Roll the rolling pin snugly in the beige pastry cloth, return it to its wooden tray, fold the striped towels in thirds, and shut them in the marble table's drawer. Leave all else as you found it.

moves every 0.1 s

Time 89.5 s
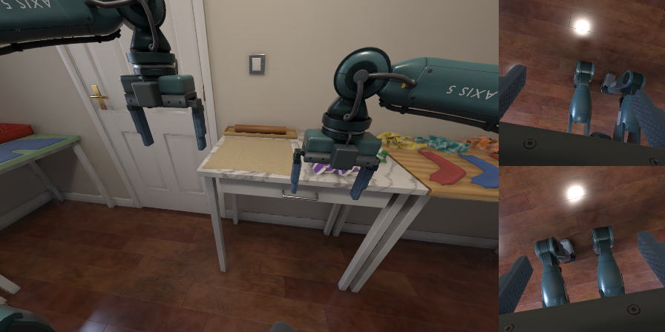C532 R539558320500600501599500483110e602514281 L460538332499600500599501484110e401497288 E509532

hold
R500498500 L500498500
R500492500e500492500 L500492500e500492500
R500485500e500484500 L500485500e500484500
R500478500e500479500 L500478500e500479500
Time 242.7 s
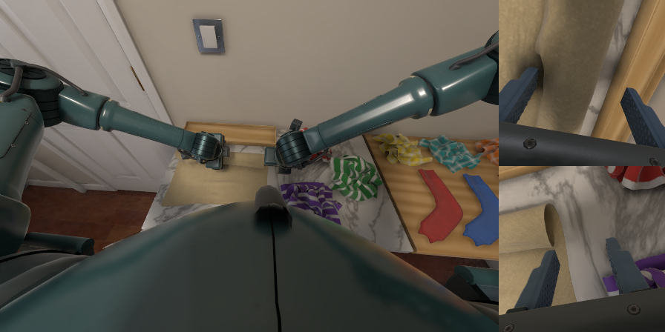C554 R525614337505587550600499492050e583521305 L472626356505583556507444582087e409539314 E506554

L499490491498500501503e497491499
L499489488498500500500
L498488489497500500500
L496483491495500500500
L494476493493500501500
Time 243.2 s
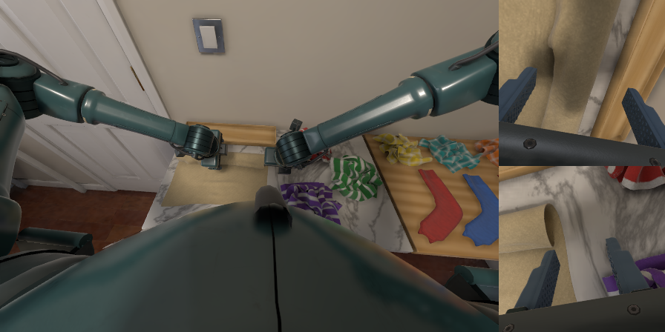C554 R525614337504587550600500492050e583522305 L471619350504586550507449586090e406534313 E506554

L493474493492500501500
L494475494492500501500
L497484496
L499494499498500500500
hold
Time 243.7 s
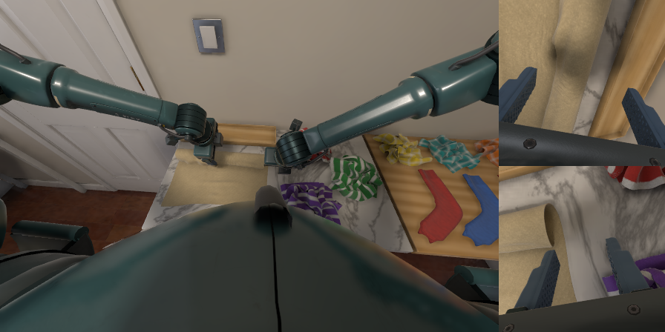C554 R525614337504587550600500492050e583522305 L469611348503591542508457590090e402526310 E506554

hold
R496499504502500499508 L485496499497500500497e491493492
R491498508505500499515 L471492498494500501495e478490483
R488498509506500499500 L463490498493500500500e469500476
R488498508506501499509 L463491498492500500497e469505475
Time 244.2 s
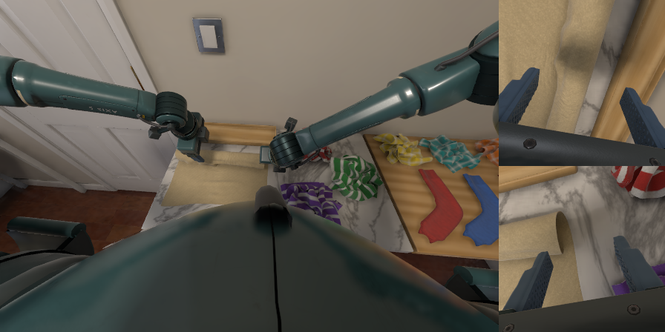C554 R522613340506583555600499492069e580522306 L457607347503594535508465593082e394524304 E506554

R489498508506500500500 L464491499492500501500
R489498509506500500507 L464490499493500501500
R487498509506500499500 L464490498493500501500
R484498509506500499508 L464491499492500501497
R481499510506500500500 L465492500492500501500
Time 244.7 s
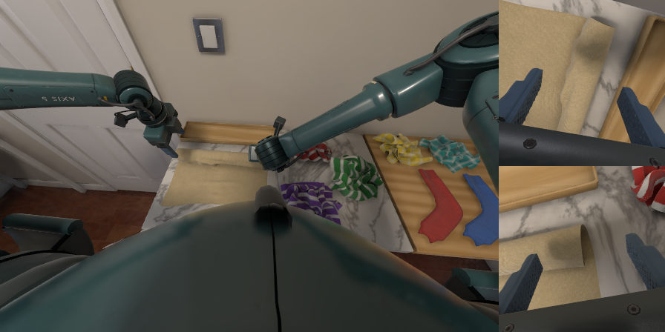C554 R515612345507577564600499491088e572524308 L438602347502598521508479598079e382525292 E506554

R478501510506500500507 L467493501493500501500
R474502511506500500500 L467494502493500501500
R472502511506500500508 L467494502493500501497
R471502511506500500500 L467494502493500501500e496498493
R471502511506499500507 L468495502493500501500
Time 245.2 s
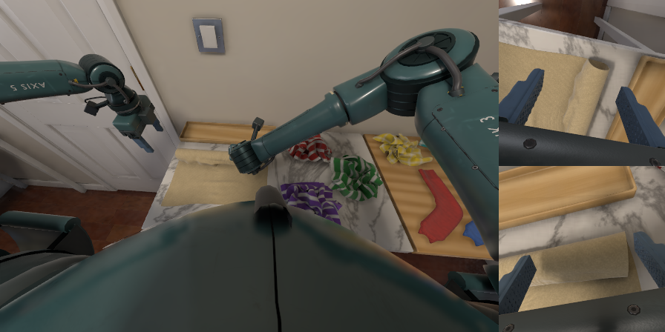C554 R500613351507569572600499491107e559530310 L421599347501600508508492599076e377526285 E506554

R472502511506499500500 L468495502493500501500
R474501511506500500500 L470495501494500501500
R483501507 L481496501496500501500
R493500502
R500500500 L500500500
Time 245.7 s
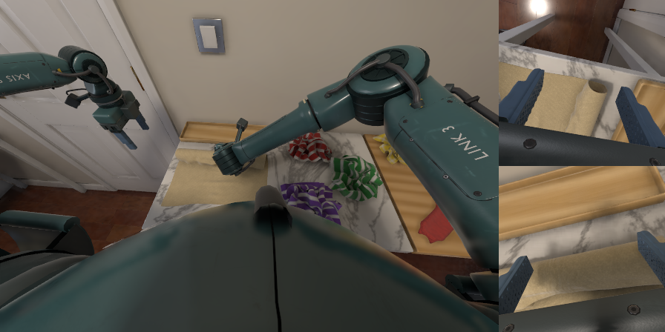C554 R492613354507565576600500491110e549534310 L411597348500600500508500600076e376526283 E506554

hold
R498501501
R488504508
R477509515e482517498 Le500499500
R471511519e480526496
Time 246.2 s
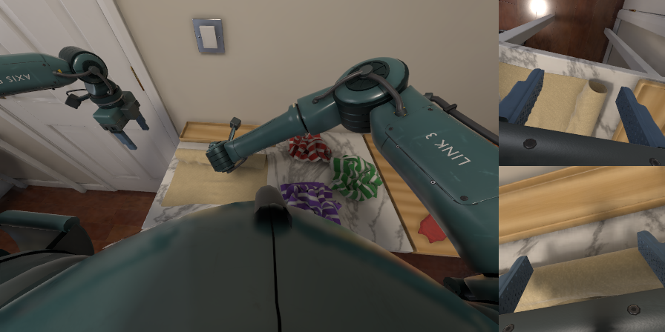C554 R485616359507565576600500491110e545537310 L411597348500600500508500600076e376526283 E506554

R470511520501499500500e478526494
R470510520e477529492
R472511519e476528490
R483514517
R494516515
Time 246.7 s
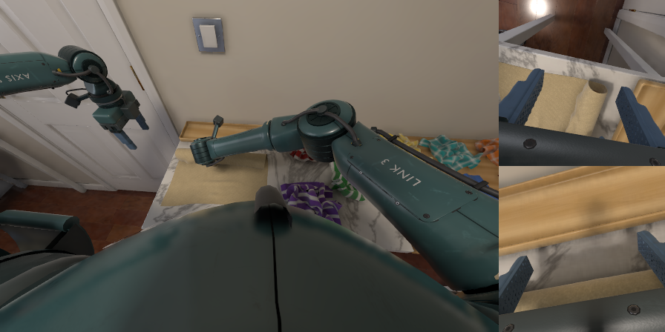C554 R474622368507564576600499491110e533551306 L411597348500600500508500600076e376526283 E506554

R501518513
R501518511500500501500
R500514505
R499509498
R500505497
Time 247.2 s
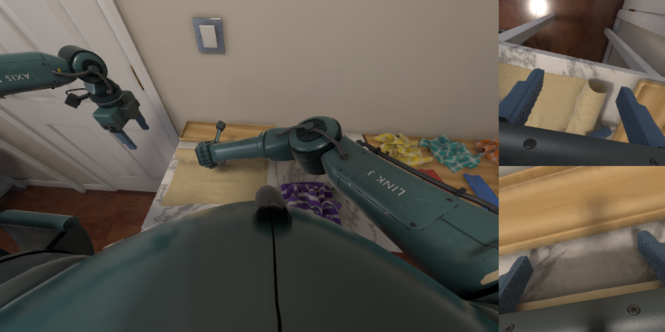C554 R474629371507564576600500491110e530557303 L411597348500600500508500600076e376526283 E506554

hold
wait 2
R500500499
R500501498
hold
hold
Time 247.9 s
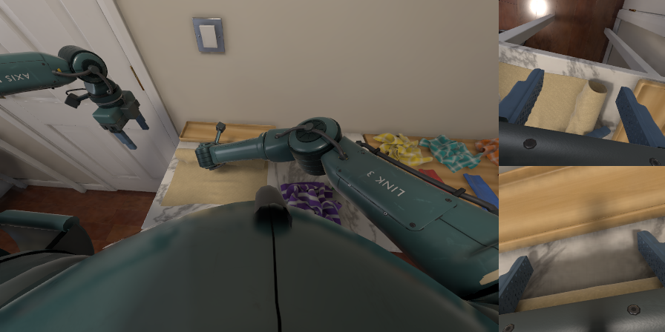C554 R474630371507564576600500491110e530557303 L411597348500600500508500600076e376526283 E506554

R500501500
hold
R500500499
R500499496
R500498493
R499497492
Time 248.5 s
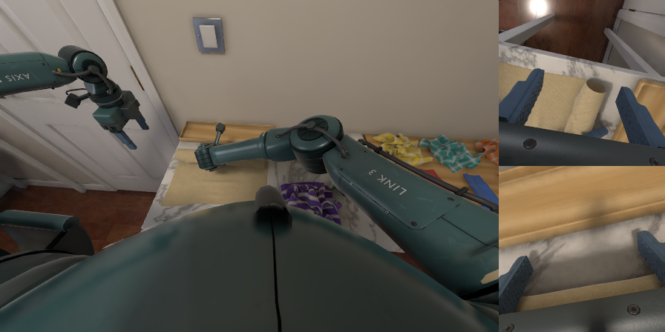C554 R474629369507564576600500491110e531557303 L411597348500600500508500600076e376526283 E506554

R499497491
R499498491
R499498491
R500498491
R500497492500500500500
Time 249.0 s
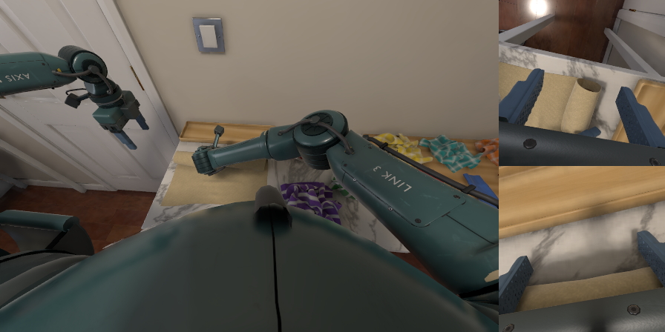C554 R473628364507564576600500492110e532555304 L411597348500600500508500600076e376526283 E506554

R500497492
R499497492
R499497492
R500497491
R500497492
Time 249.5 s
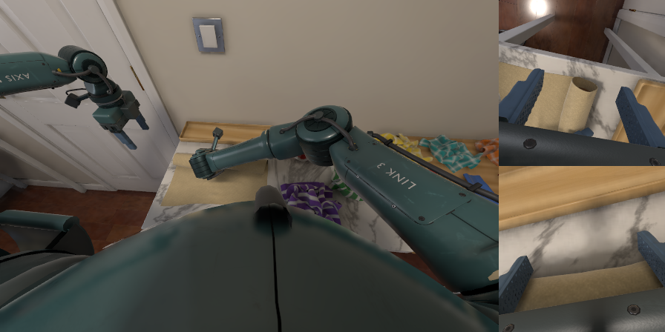C554 R473626360506564576600500491110e533553305 L411597348500600500508500600076e376526283 E506554

R499497492
R499497492
R499497491
R500497491
R500497492
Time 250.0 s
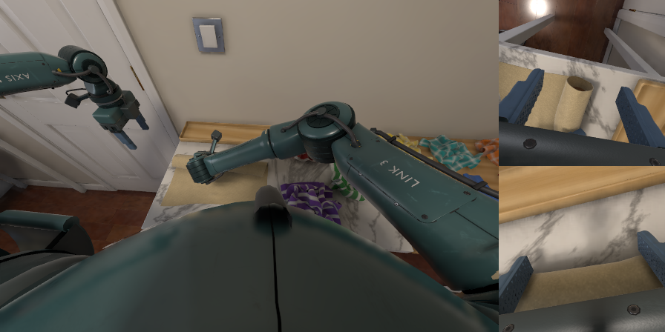C554 R473624355506564576600500491110e533552306 L411597348500600500508500600076e376526283 E506554

R499497492
R499497492
R499497491
R499497492
hold
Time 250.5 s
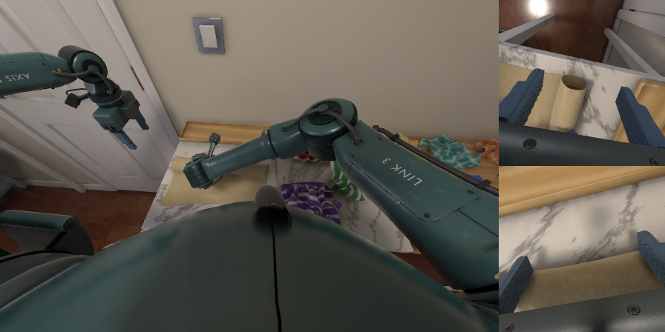C554 R472623351506564576600500491110e534550306 L411597348500600500508500600076e376526283 E506554

R500500498
hold
hold
R500496504
R500494508
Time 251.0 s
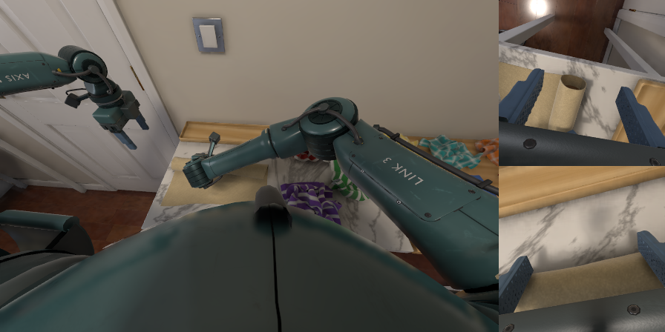C554 R472622352506564576600500491110e534550306 L411597348500600500508500600076e376526283 E506554

R501501513
R501511516
R501516518
R500516517
R500513509
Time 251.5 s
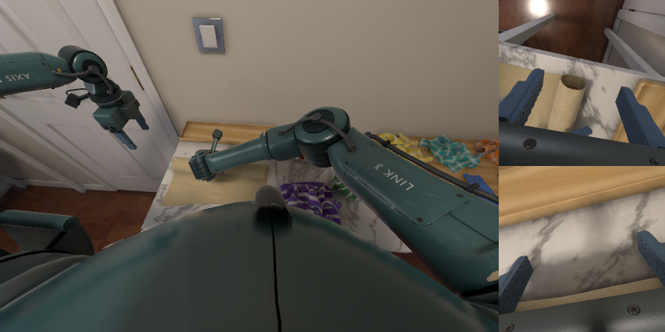C554 R473628360507564576600500491110e532553305 L411597348500600500508500600076e376526283 E506554

R500508500
R500504497
R500501498
hold
hold
R500501499
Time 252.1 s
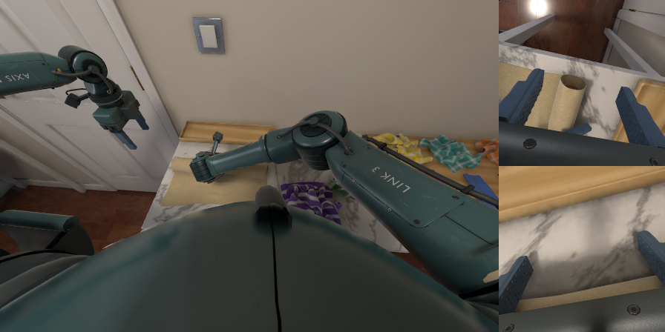C554 R473629359507564576600500491110e532555304 L411597348500600500508500600076e376526283 E506554

R500502499
R500502499
hold
hold
R499499496
